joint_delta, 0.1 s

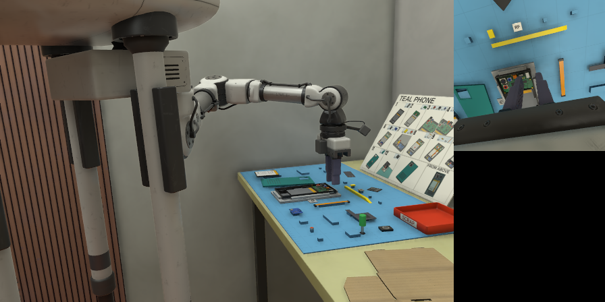R joints -33 102 91 113 -101 -84 -43, 653 -183 51, 0 0 -100, -59 -80 0, 23. Torso joints 599. Base. Camera -228 -652 346, 69 69 -20, 70 -72 -6

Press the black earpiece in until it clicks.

R500500500499499500501500
